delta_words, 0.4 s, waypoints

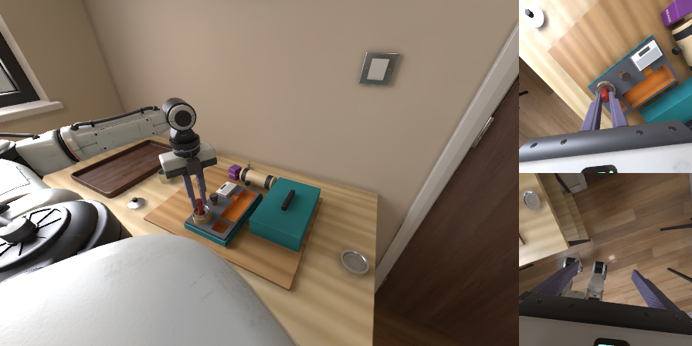R 309 278 -63, 0 100 0, 58 0 -81, 128. L -179 406 446, 0 100 0, 84 0 54, 18. Base. Head 54 34. Camera 1280, 0 57 82, 100 0 0

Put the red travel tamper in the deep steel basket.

R right 0 L down 9 close 8 B500500500 E499500
